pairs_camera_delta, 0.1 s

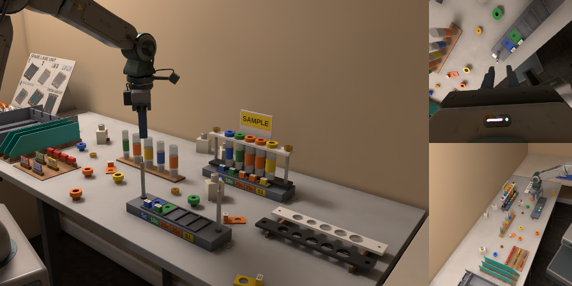R -190 -30 1120, -1 94 34, 16 34 -93, 26. Base. Camera 582, 2 -94 -33

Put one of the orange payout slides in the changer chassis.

position x=-16 y=-36 z=+18 rotation rx=+0.3 ry=-17.4 rz=-6.2 | base forward=+0 left=+0 turn_left=+0.0
